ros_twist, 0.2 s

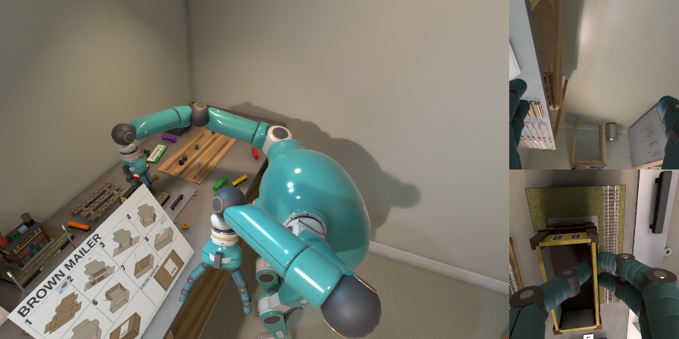R 593 -106 98, -9 4 -100, -92 38 10, 4, tips 0 -11 145, 12 10 146, -12 10 147. L 299 381 207, 12 47 -88, -96 27 1, 126, tips 0 75 145, 12 -74 147, -12 -74 147. Base. Camera 273 717 866, -9 -77 -63, -100 6 6

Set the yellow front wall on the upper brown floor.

right_twist: {linear: {x: 0.000, y: 0.000, z: 0.000}, angular: {x: 0.00, y: 0.00, z: 0.00}}
right_gripper: {position: 0.014}
right_thumb: {thumb_x: 0.000, thumb_y: -0.014, thumb_z: 0.000}
right_index: {index_x: 0.000, index_y: 0.008, index_z: 0.000}
right_middle: {middle_x: 0.000, middle_y: 0.013, middle_z: 0.000}
left_twist: {linear: {x: 0.000, y: 0.000, z: 0.000}, angular: {x: 0.00, y: 0.00, z: 0.00}}
left_gripper: {position: 0.126}
left_thumb: {thumb_x: 0.000, thumb_y: 0.000, thumb_z: 0.000}
left_index: {index_x: 0.000, index_y: 0.000, index_z: 0.000}
left_middle: {middle_x: 0.000, middle_y: 0.000, middle_z: 0.000}
cmd_vel: {linear: {x: 0.000, y: 0.000}, angular: {z: 0.00}}
